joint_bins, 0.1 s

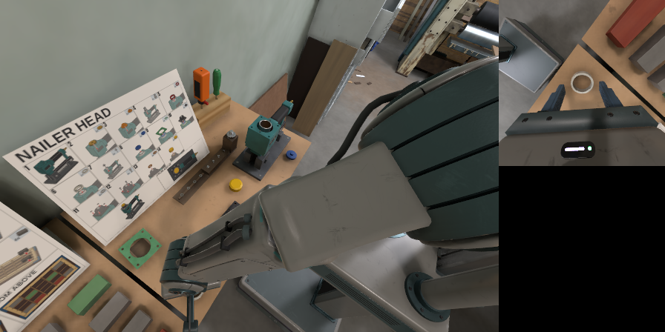R joints -70 50 -17 107 30 27 73, 330 405 40, 0 0 -100, 66 75 -1, 66. Torso joints 594. Base. Camera 253 453 650, 24 -56 -79, -81 -57 16

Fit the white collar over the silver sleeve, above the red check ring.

128 129 129 128 128 127 128 153 128 128 128 128
